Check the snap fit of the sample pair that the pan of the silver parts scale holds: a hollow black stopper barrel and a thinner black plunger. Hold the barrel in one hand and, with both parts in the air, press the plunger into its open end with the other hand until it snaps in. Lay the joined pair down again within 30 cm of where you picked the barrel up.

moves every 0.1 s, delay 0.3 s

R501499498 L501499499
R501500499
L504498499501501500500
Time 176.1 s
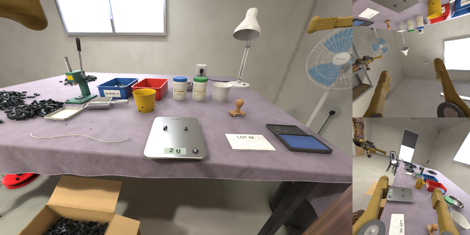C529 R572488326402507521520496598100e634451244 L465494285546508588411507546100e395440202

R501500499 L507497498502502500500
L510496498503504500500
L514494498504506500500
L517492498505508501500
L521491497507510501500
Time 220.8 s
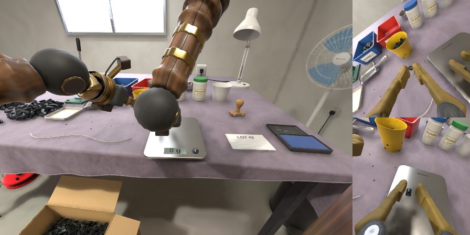C529 R492553344499558582600500501021e529462328 L464539351518555581592519467009e420506238

L502500497
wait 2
R501504500500501500500
R501508502500502500500
R501510503
R501509503
R501508501500501500500
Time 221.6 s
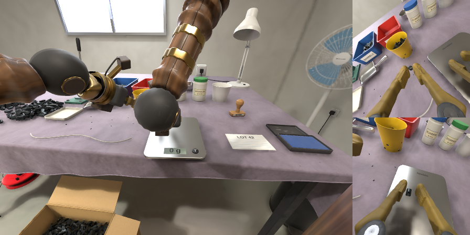C529 R492555345500558582600500500021e529463328 L464539351518555581592519467009e419506238

R501506500
hold
R501501499
hold
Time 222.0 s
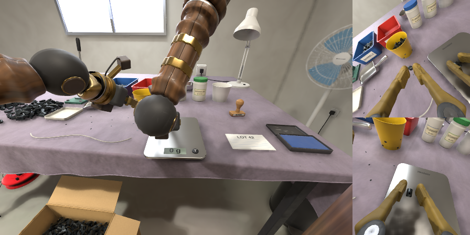C529 R492558346501558582600500499021e528465328 L464539351518555581592519467009e419506238

R501500499501500500478
hold
hold
R501500499500500500500
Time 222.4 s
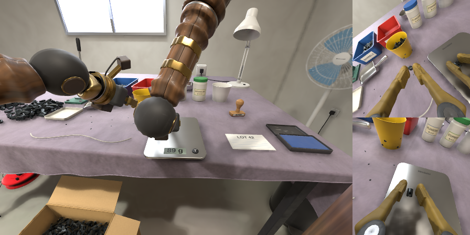C529 R492558346501558582600500499019e528466328 L464539351518555581592519467009e419506238

hold
hold
R501491498
R501482499499500500500
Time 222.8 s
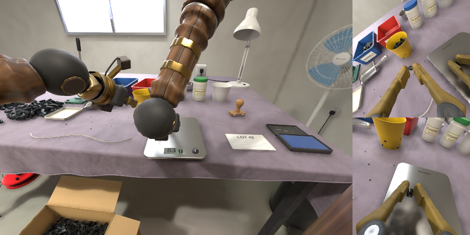C529 R492558346501557582600500499011e528466328 L464539351518555581592519467009e419506238

R501476501495501501500
R501477502489502503500
R500484504484502505500
R499491505480502506500
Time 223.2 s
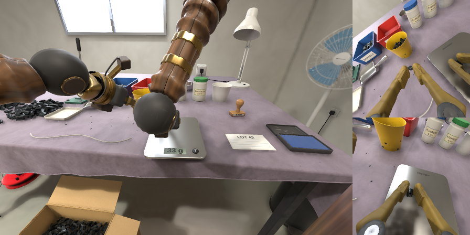C529 R492554346501559581600500499011e530462328 L464539351518555581592519467009e420506238

R499497506478502507500
R499499506477503507500
R499501505477503507500
R499500505477503507500
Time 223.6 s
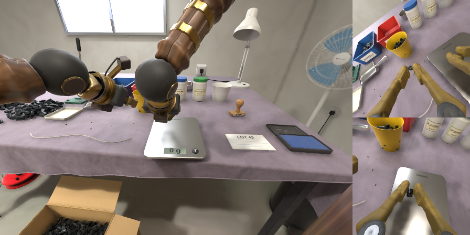C529 R491550348499574567600506496011e542455330 L464539351518555581592519467009e419506238

R499500505477502507500
R499500506477503507500
R499500505477503507500
R498500505477503508500 L503500497
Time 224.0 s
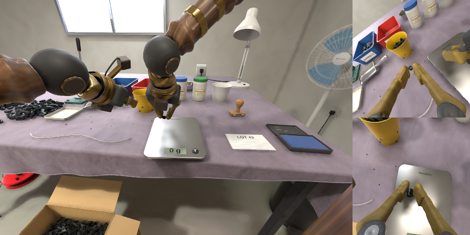C529 R491551350495589546599511490011e554453331 L464539351518555581592519467009e419506238

R499499505477503508500 L508500496
R499499505477502508500 L515501494
R499499505478502507500 L523501492
R499499505478502507500 L528501490500500500500
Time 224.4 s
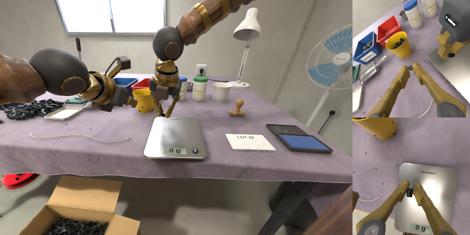C529 R490551352488597521597516483011e562456332 L464539351518555581592519467009e420507238

R499499504477503507500 L531502489
R499498504477503507500 L534502489e517510506
R499498503478503507500 L532502490
R499497501479502507500 L530501492
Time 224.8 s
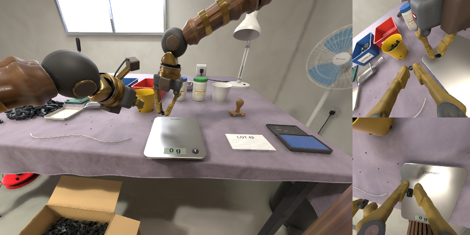C529 R489551355481598496595518476011e566462332 L472540349518555581592519467009e422509239

R498496497483502506500 L525501494
R497495492487501505500 L521502496
R496494488492501503500 L516502499
R497495486 L512503503
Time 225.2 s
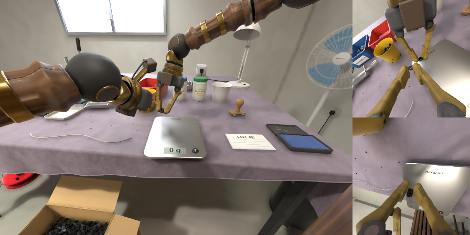C529 R488550356473592473593518468011e566469333 L481540346518555581592519467009e427512240

R499496488 L508503505
L506502505
L503501503
R501499498
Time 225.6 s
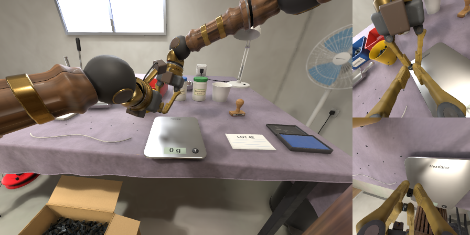C529 R487549352470589467592519466011e567470333 L486541348518555581593519467009e431512242

hold
hold
hold
L502501497
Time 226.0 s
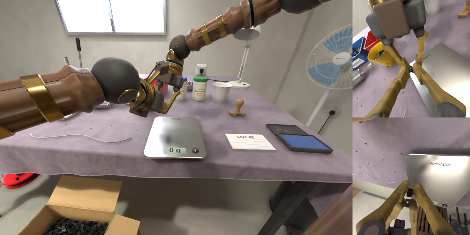C529 R486549352470589467592519466011e567469333 L486542349518555581592519467009e432512242

L502503497
hold
L501503498
hold
hold
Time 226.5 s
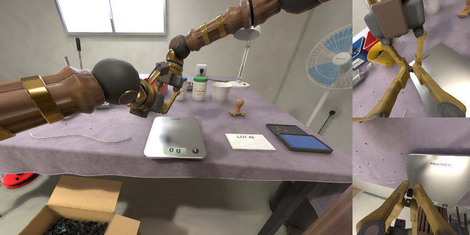C529 R486549352470589467592519466011e567469333 L486542349518555581592519467009e432512242

hold
L502500498
L502501498
L502501499
hold
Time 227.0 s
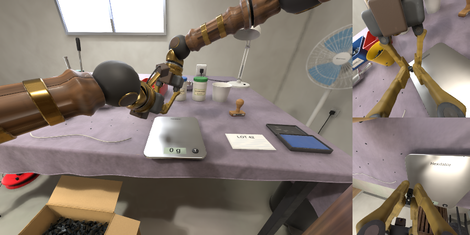C529 R486549352470589467592519466011e567469333 L486543349518555581593519467009e432512242

hold
L501500498
L501500497
hold
L500500497
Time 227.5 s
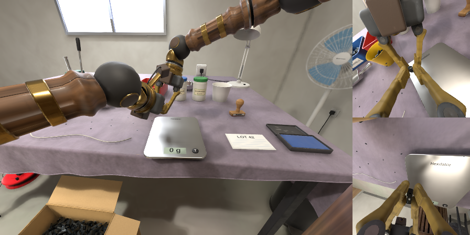C529 R486549352470589467592519466011e567469333 L487543349518555581592519467009e432512242

hold
hold
L501499499
hold
L502499499
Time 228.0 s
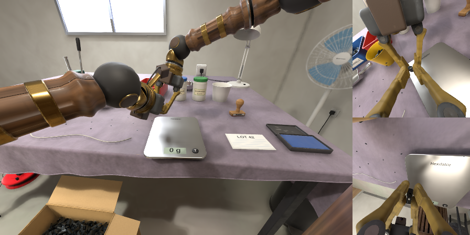C529 R486549352470589467592519466011e567469333 L486543349518555581593519467009e432512242

L502500498
hold
L501502498
L501502498
hold
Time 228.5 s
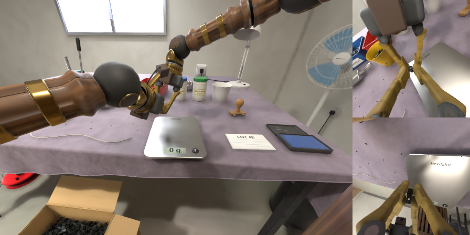C529 R486549352470589467592519466011e567469333 L486543349518555581592519467009e432512242

hold
hold
L501501498
L501502498
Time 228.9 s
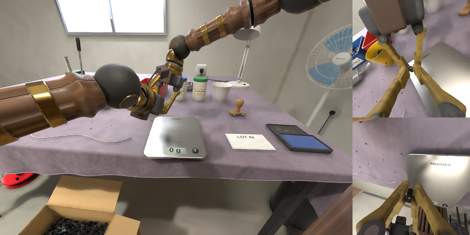C529 R486549352470589467592519466011e567469333 L486544349518555581592519467009e432513242

hold
L501501498500500500510
L501500498500500500506
hold
hold
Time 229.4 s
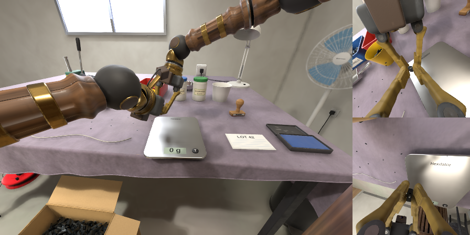C529 R486549352470589467592519466011e567469333 L486545349518555581592519467009e432513242

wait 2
L502499498
L502495498
L504489499e503495504
L505484501
